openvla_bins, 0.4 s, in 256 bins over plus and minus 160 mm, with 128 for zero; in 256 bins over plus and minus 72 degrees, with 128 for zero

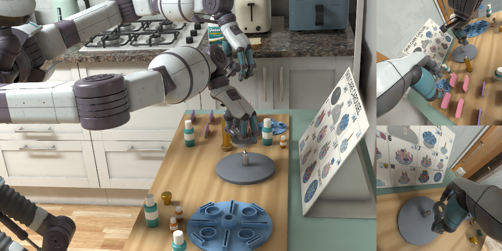R 156 46 1533, 7 92 39, 53 30 -79, 27, tips 24 25 135, 25 89 136, 9 56 78. L 169 -178 1775, 9 90 42, -57 -30 76, 34, tips 21 -31 153, 33 -85 154, 9 -85 154. Base. Camera 821, -8 -90 -42

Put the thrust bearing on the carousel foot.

137 139 144 129 130 129 25 128 128 128 128 128 128 128 128 128 128 128 128 128 128 128 74 128 128 128 128 128 128 128 128 128 128 128 128
